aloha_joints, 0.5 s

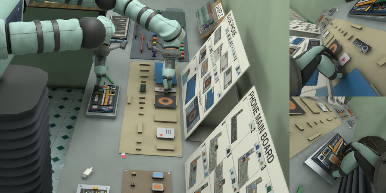R joints 104 3 -94 79 -131 134 -45, 375 54 25, 0 0 -100, 1 -100 0, 20, tips 14 16 91, 14 61 92, 6 38 53. L joints 80 40 -76 59 139 -69 -47, 593 100 7, 0 1 -100, -3 100 1, 12, tips 14 -22 91, 15 -56 92, 5 -37 56. Torso joints 228. Base. Camera 530 -1356 853, -1 86 -52, 100 4 5
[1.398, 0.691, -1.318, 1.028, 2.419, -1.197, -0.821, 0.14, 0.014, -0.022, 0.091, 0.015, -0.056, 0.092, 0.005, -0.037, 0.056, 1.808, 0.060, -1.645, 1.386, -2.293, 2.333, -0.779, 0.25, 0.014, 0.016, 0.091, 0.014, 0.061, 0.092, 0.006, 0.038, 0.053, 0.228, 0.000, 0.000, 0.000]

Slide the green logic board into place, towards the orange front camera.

[1.396, 0.689, -1.318, 1.026, 2.419, -1.196, -0.823, 0.00, 0.014, -0.025, 0.089, 0.015, -0.051, 0.090, 0.005, -0.037, 0.056, 1.805, 0.049, -1.659, 1.408, -2.325, 2.322, -0.727, 0.06, 0.014, 0.023, 0.089, 0.015, 0.054, 0.090, 0.006, 0.038, 0.053, 0.228, 0.000, 0.000, 0.000]
